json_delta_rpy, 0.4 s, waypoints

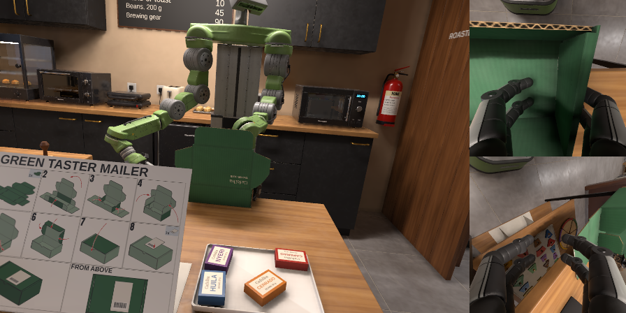R 484 -304 767, 21 65 -73, 23 69 68, 44, tips 18 -30 147, 18 30 146, -18 30 147, -18 -30 147. L 569 95 799, 1 8 -100, 2 100 8, 49, tips 18 34 147, 18 -31 146, -18 -31 146, -18 34 147. Base. Camera 1579 86 1243, -96 -4 -28, -6 100 8

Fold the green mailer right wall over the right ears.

{"right": {"position": {"x": 8.5, "y": -3.8, "z": -24.2}, "rotation": {"roll": 4.5, "pitch": -1.6, "yaw": -0.6}, "grip": 0.34, "thumb": {"thumb_x": 0.0, "thumb_y": 0.1, "thumb_z": -0.1}, "index": {"index_x": 0.0, "index_y": 0.4, "index_z": -0.1}, "middle": {"middle_x": 0.0, "middle_y": 0.1, "middle_z": -0.1}, "ring": {"ring_x": 0.0, "ring_y": -0.1, "ring_z": -0.1}}, "left": {"position": {"x": -1.3, "y": 0.3, "z": -8.6}, "rotation": {"roll": 0.6, "pitch": 0.2, "yaw": 0.2}, "grip": 0.41, "thumb": {"thumb_x": 0.0, "thumb_y": -3.0, "thumb_z": -1.0}, "index": {"index_x": 0.0, "index_y": -6.0, "index_z": 2.0}, "middle": {"middle_x": 0.0, "middle_y": -5.8, "middle_z": 1.1}, "ring": {"ring_x": 0.0, "ring_y": -4.0, "ring_z": -1.0}}, "base": {"forward": 0.0, "left": -0.1, "turn_left": 0.0}}
